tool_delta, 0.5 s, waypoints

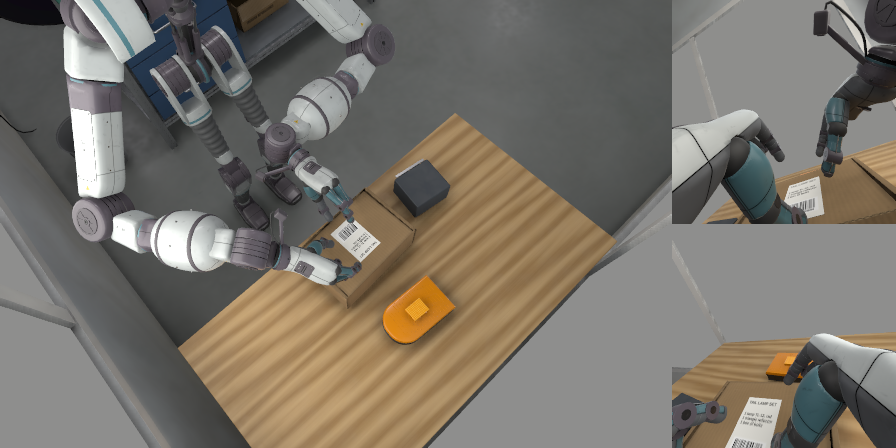R -38 1132 391, 54 70 46, 67 -3 -74, 50, tips 11 5 151, 21 96 154, 9 55 93. L -49 1120 496, 46 67 -58, -59 72 36, 53, tips 23 -1 152, 22 -95 154, 8 -54 93. Base. Camera 1287, -5 92 39, 100 5 0

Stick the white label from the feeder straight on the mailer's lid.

R482455398500500500488t510513502i501502500m500500500 L422474423500500500486t498484501i500497500m500500500 B500500500
